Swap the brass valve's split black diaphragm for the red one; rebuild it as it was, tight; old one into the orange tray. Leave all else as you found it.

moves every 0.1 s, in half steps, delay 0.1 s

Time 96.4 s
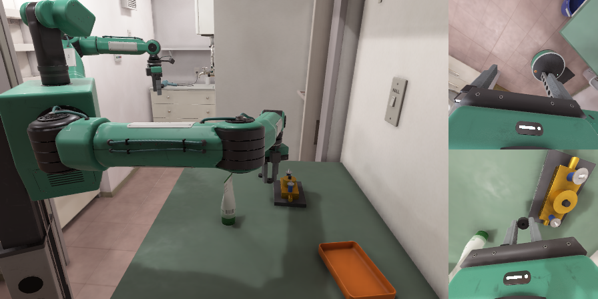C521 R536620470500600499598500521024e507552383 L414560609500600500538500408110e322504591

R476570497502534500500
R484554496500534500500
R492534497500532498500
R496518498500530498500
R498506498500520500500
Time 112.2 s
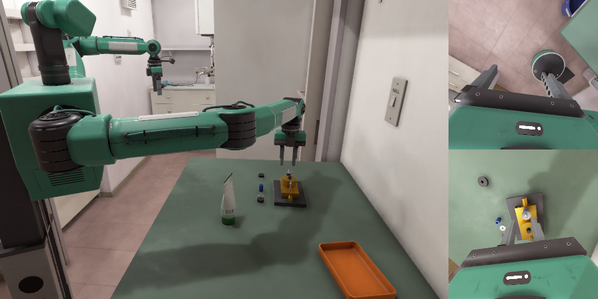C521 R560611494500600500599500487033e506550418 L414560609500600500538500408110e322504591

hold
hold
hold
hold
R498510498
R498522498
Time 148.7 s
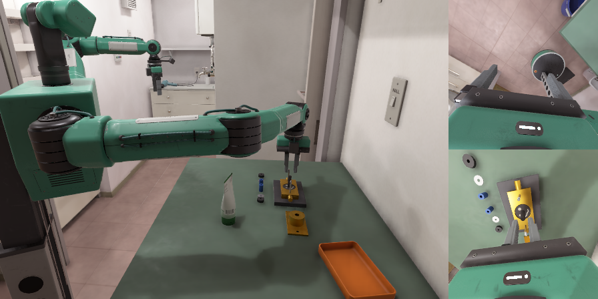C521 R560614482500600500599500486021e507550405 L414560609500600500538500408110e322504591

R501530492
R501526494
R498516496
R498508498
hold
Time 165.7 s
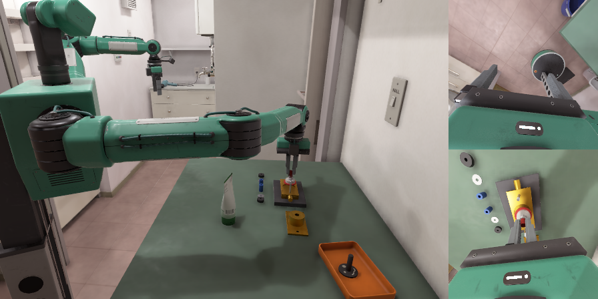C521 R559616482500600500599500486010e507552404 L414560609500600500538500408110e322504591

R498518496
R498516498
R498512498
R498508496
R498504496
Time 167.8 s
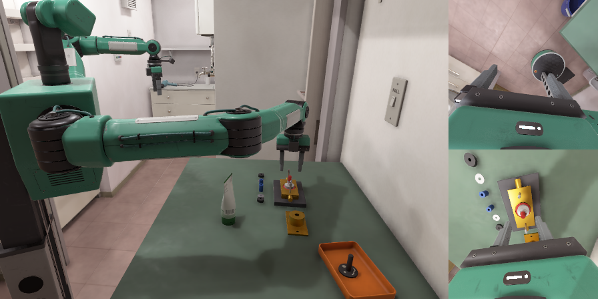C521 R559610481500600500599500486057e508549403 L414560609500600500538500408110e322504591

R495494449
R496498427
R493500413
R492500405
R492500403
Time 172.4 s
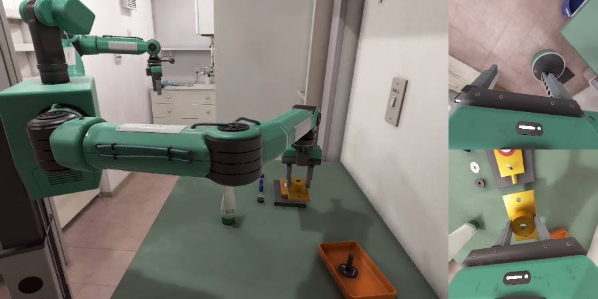C521 R557606448500600500599500486048e504547371 L414560608500600500538500408110e322503591

R505498589e517494588
R504496591
R504494591
R503496585
R503498569
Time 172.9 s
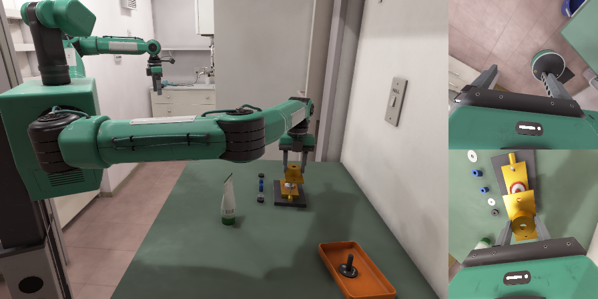C521 R559606471500600499599500486048e507546390 L414560609500600500538500408110e322504591

R502498553
R501504530
R499510514
R500508504
hold
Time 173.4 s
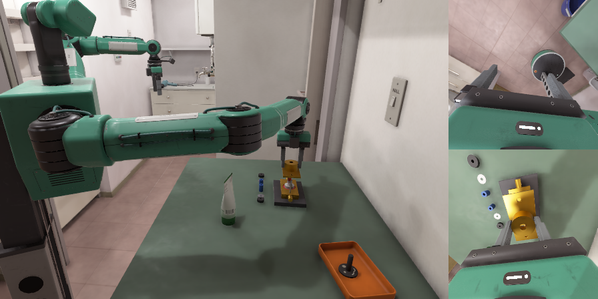C521 R560608482500600499599500486048e507548404 L414560609500600500538500408110e322504591

hold
hold
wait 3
R496506496
R496516498
R498518498
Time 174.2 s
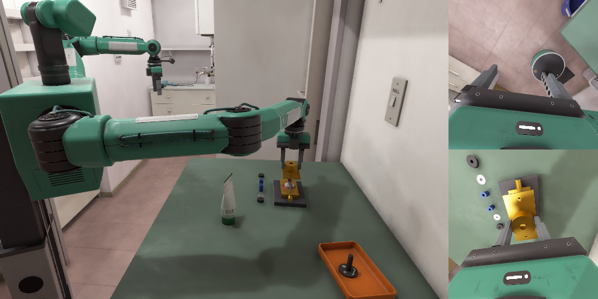C521 R560610482500600499599500486048e507549404 L414560609500600500538500408110e322504591

R498512498
R496508498
R496504498
hold
hold
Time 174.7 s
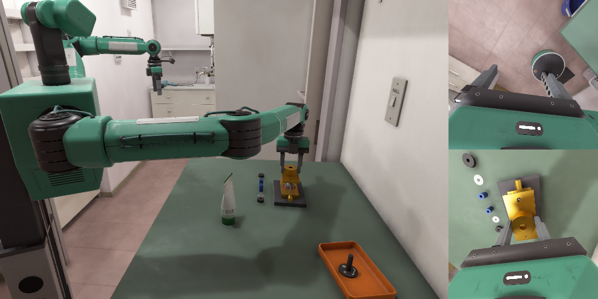C521 R559613482500600499599500486048e507551405 L414560609500600500538500408110e322504591

hold
R498504496
R498512496
R498512496
R498506498
hold
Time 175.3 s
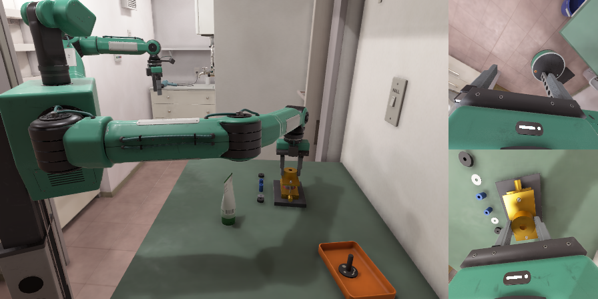C521 R560616482500600499599500486048e507552405 L414560609500600500538500408110e322504591

hold
hold
R498506496
R498516496
R498526498
R498528498
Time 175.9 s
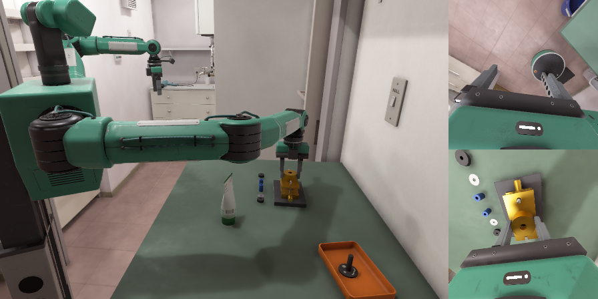C521 R559619482500600500599500486048e507553405 L414560609500600500538500408110e322504591

R498522496
R498514496
R498506498
R498502498
hold
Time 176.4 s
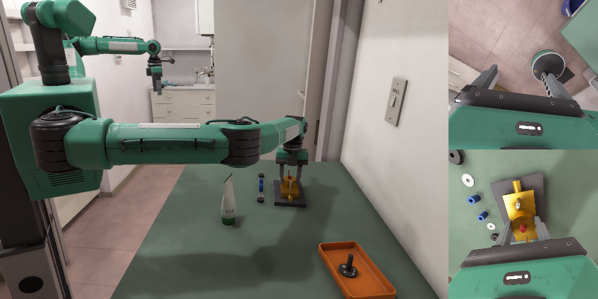C521 R560624482500600500599500486048e507556405 L414560609500600500538500408110e321504591

hold
R498500496500500500510
R498500496500500500508
hold
hold
hold
R498498498
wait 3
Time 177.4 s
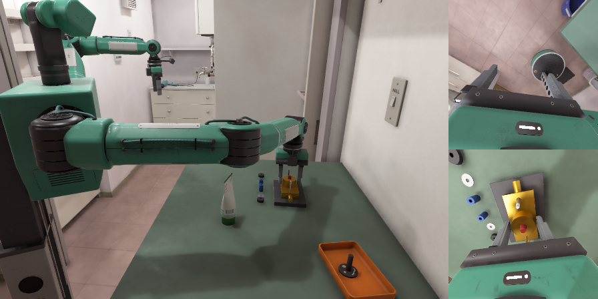C521 R560625482500600499599500486056e507556406 L414560609500600500538500408110e322504591

R498486498
R498470498
R498446496
R496432496500500500469
R492440499
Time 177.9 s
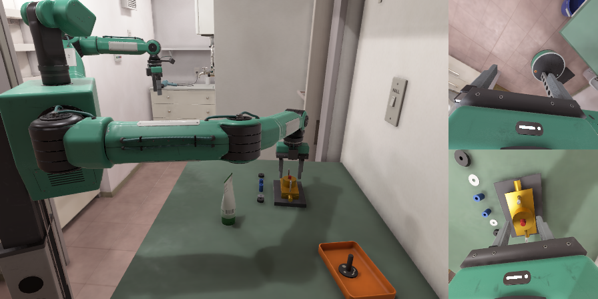C521 R560617482500600499599500486056e507554405 L414560609500600500538500408110e322504591

R482460502
R465480506
R449496511
R432514517
R421530522
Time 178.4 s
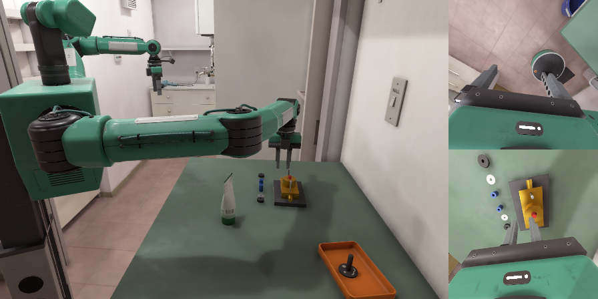C521 R551610485500600499599500486025e508549402 L414560609500600500538500408110e322504591

R425554520
R440570516
R459562508
R477540504
R490518499
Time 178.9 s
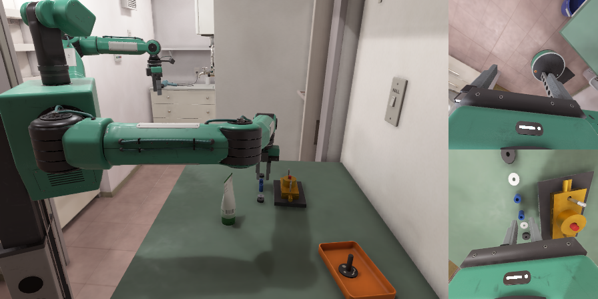C521 R535625490500600499599500486025e508556402 L414560609500600500538500408110e322504591

hold
hold
hold
hold
R500512498e499504508
R498526498e499508510
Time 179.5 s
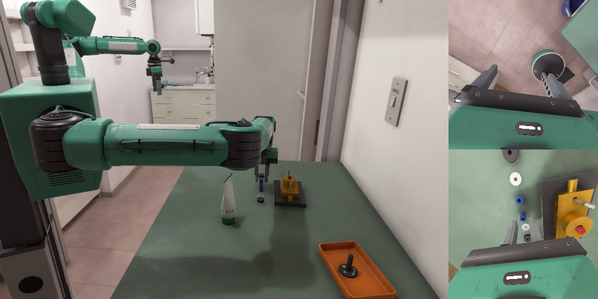C521 R534626490500600499599500486025e508556402 L414560609500600500538500408110e322504591

R498532498
R498528498
R498518498
R498508498
hold
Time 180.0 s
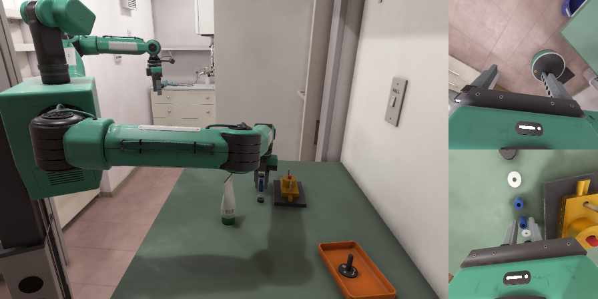C521 R534634490500600499599500486025e507559403 L414560609500600500538500408110e322503591

hold
R500498496500500500486
hold
hold
hold
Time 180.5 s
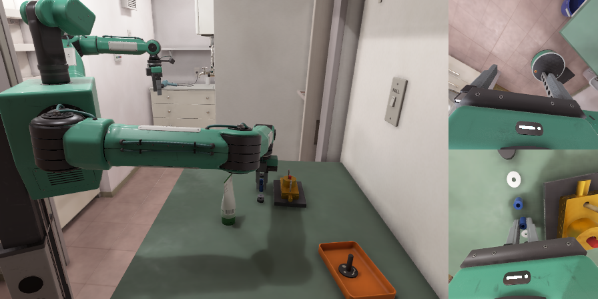C521 R534634490500600499599500486015e507559403 L414560609500600500538500408110e322503591

hold
R498498498502500498495
hold
R498498498500500500500
hold
R498496498
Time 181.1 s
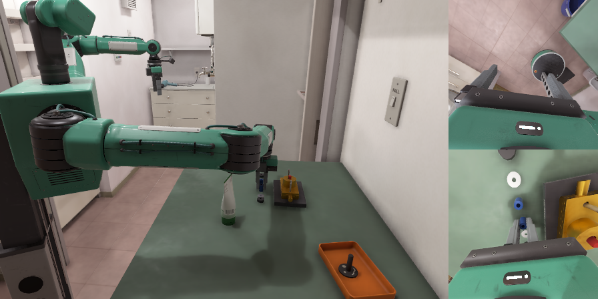C521 R534634490500600500599500486015e507559403 L414560609500600500538500408110e322503591

R498486496
R498468496
R498440496
R498416496
R505402492
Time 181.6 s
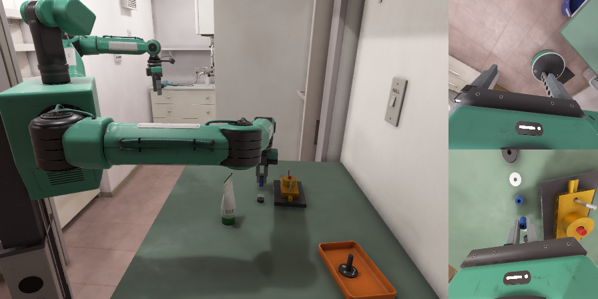C521 R534624490500600500599500486015e508556402 L414560609500600500538500408110e322503591

R512406485
R529426473
R547452459
R564478444
R571492437
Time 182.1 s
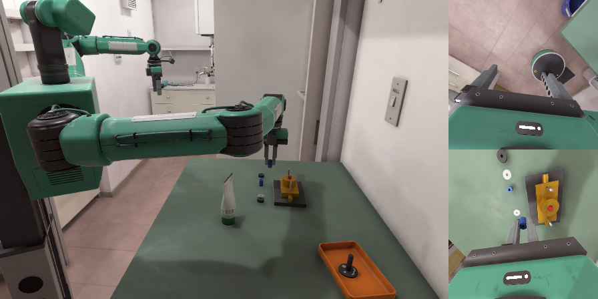C521 R545605481500600500599500486015e508546396 L414560609500600500538500408110e322503591

R567498441
R553498451
R536500468
R518498482
R507498491500500500500
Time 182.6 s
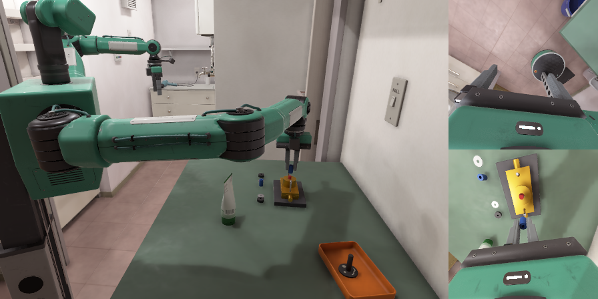C521 R558605471500600500599500486015e508547392 L414560609500600500538500408110e322503591

R500498496
hold
hold
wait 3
R498508496
R498520496
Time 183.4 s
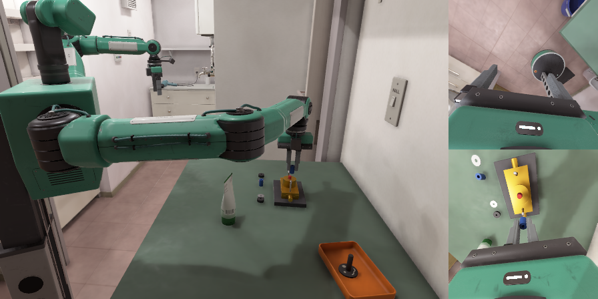C521 R558606470500600500599500487015e508547392 L414560609500600500538500408110e322503591

R498528496
R498528496
R498522496
R498514498
R498508498
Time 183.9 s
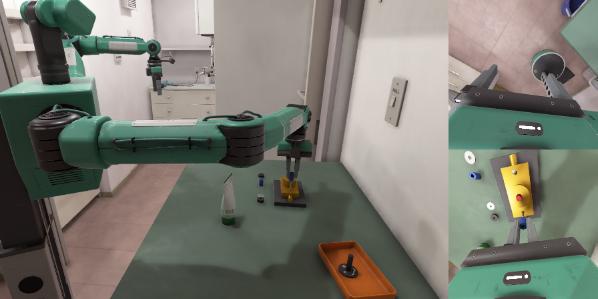C521 R558613470500600500599500486015e508550392 L414560609500600500538500408110e322503591

R498504498
hold
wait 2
R498508496
R498514496
R498514496
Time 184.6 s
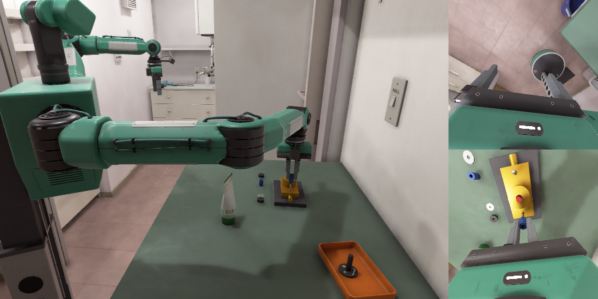C521 R558614470500600500599500487015e508551392 L414560609500600500538500408110e322503591

R498508498
hold
hold
hold
R498512496
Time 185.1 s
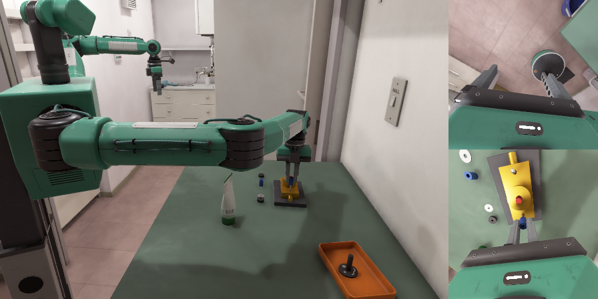C521 R558616470500600500599500487015e508552392 L414560609500600500538500408110e322503591

R498524496
R500528498
R500524498
R498516498
R498510498
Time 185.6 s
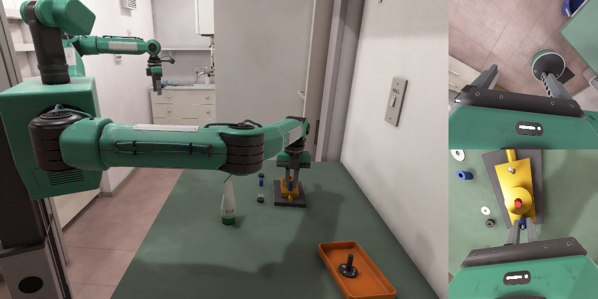C521 R558623470500600500599500487015e508555393 L414560609500600500538500408110e322503591

hold
hold
R498500496500500500510
R498500496500500500508
hold
hold
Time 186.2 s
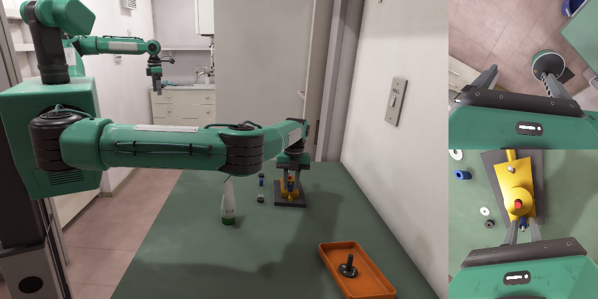C521 R558624470500600499599500487023e508556393 L414560609500600500538500408110e322503591

hold
hold
R498486498
R498470498
R498450498
R498438498500500500510
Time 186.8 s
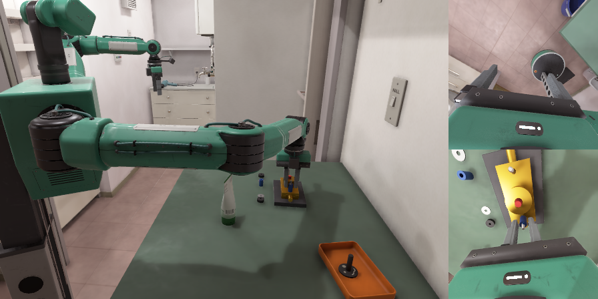C521 R558619470500600499599500486023e508553392 L414560609500600500538500408110e322503591

R492446499e500468504
R482464502e500480502
R467482509e500494500
R450496517e500494500
R431512523e500500500
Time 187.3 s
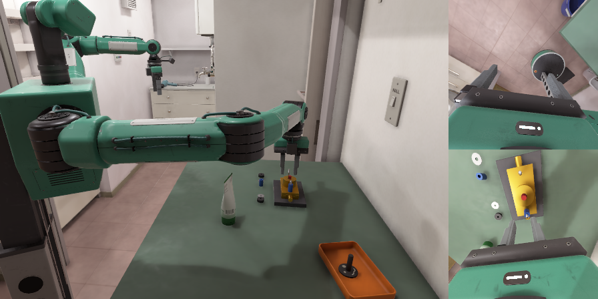C521 R553610472500600499599500486033e507548391 L414560609500600500538500408110e322504591

R421522526e500512498
R425546524e501524506
R440564520
R461574512
R479570506
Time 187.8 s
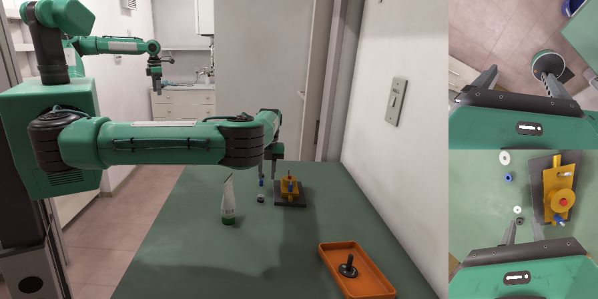C521 R536619479500600499599500486033e508552391 L413560609500600500538500408110e322504591

R490554499
R496532498
R498512496
R498502498
hold
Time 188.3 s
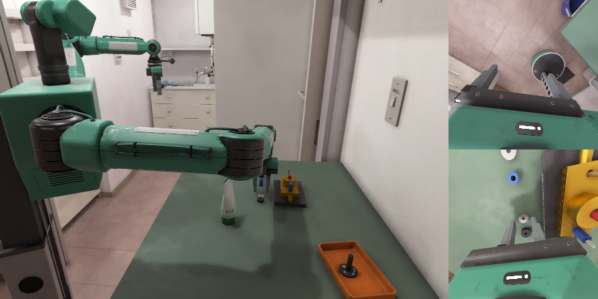C521 R533632480500600499599500487033e508558392 L414560609500600500538500408110e322504591

hold
hold
R500508496
R500516496
R498520498
R498518498
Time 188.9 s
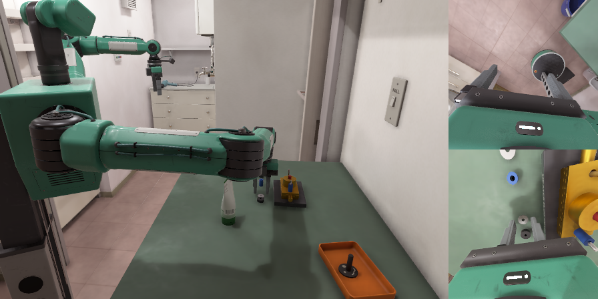C521 R533634480500600500599500486033e507560393 L414560609500600500538500408110e322504591

R498510498
R498504498
hold
R498500496500500498487
hold
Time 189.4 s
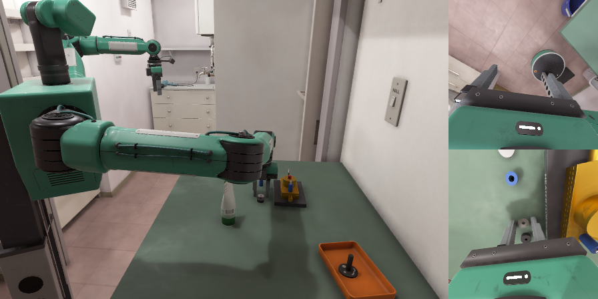C521 R533637480500600499599500486033e507560393 L414560609500600500538500408110e322504591

hold
R500498498
hold
hold
hold
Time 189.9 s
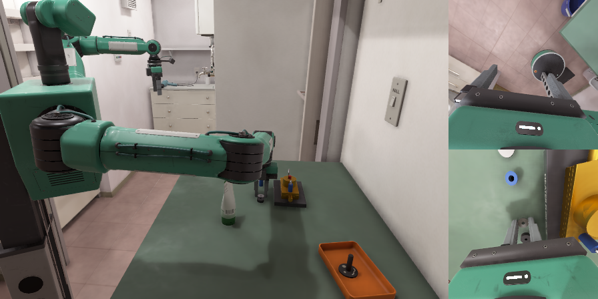C521 R533637480500600499599500486023e507560393 L414560609500600500538500408110e322504591

R498490498
R498476498
R498456496
R500438496
R505424494
R513414491
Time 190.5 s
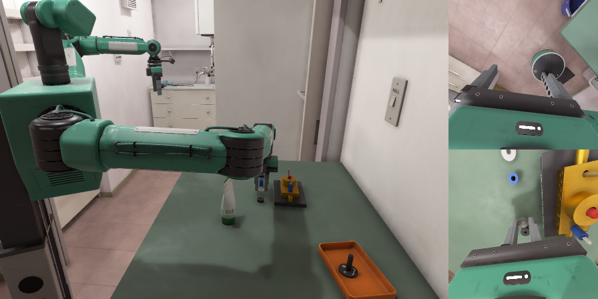C521 R533626480501600500599499486023e508554391 L414560609500600500538500408110e322504591

R530418485500500502500
R548426479
R567444473
R576464468
R570482469
